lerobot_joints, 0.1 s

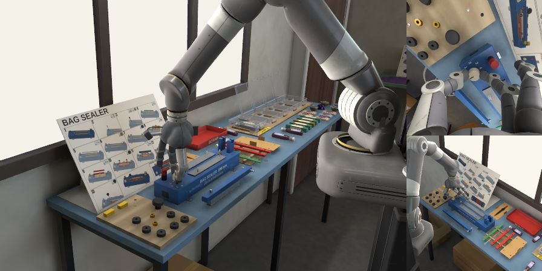R joints -21 35 -23 110 8 44 28, 577 21 81, 1 -2 -100, 61 -79 2, 20, tips 0 -23 174, 30 95 176, 0 21 177, -30 104 173. Torso joints 770. Base. Camera 195 1032 595, 27 -90 -34, -96 -29 3
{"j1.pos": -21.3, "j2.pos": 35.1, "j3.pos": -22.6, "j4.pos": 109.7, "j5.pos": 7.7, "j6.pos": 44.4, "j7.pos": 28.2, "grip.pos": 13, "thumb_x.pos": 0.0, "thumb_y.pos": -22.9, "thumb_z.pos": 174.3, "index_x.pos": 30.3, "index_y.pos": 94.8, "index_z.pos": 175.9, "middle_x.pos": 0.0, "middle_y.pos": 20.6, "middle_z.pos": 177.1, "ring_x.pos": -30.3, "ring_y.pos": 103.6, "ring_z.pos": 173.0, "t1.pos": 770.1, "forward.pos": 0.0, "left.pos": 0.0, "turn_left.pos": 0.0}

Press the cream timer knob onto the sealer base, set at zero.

{"j1.pos": -21.4, "j2.pos": 35.2, "j3.pos": -22.5, "j4.pos": 109.8, "j5.pos": 7.9, "j6.pos": 44.2, "j7.pos": 28.3, "grip.pos": 4, "thumb_x.pos": 0.0, "thumb_y.pos": 4.8, "thumb_z.pos": 161.9, "index_x.pos": 30.3, "index_y.pos": 95.5, "index_z.pos": 176.0, "middle_x.pos": 0.0, "middle_y.pos": -22.0, "middle_z.pos": 153.7, "ring_x.pos": -30.3, "ring_y.pos": 108.3, "ring_z.pos": 169.8, "t1.pos": 770.0, "forward.pos": 0.1, "left.pos": 0.0, "turn_left.pos": 0.0}
